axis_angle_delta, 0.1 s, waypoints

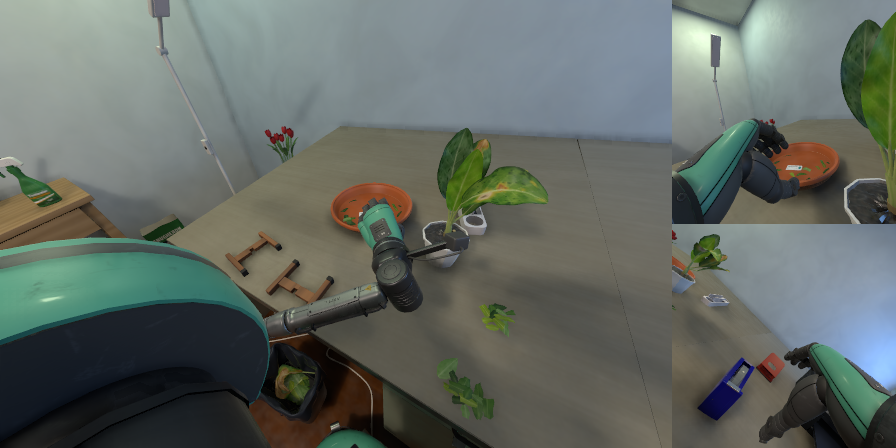R 409 -452 942, 52 16 -84, 74 40 54, 96, tips 15 -12 123, 21 106 124, 4 106 125, -13 107 122, -28 104 102. L 512 276 885, 72 28 -64, -25 -75 -61, 46, tips 15 -17 124, 21 -78 125, 4 -78 125, -13 -79 121, -28 -83 110. Base. Head 43 31. Camera 156 61 1233, 50 58 -64, 67 -73 -14

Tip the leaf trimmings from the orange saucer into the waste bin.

right position: -0.1 0.0 0.0; rotation: -0.74 0.51 0.43 0.3; thumb: 0.0 0.0 0.0
left position: -0.1 6.4 -1.2; rotation: 0.67 0.62 -0.41 25.0; gripper: 3.4; thumb: 0.1 -0.9 -0.1; index: 0.0 0.7 0.0; middle: 0.0 0.4 0.0; ring: 0.0 0.4 0.0; little: 0.0 0.6 0.0
base: 0.0 0.0 0.0
head: -0.2 -0.1
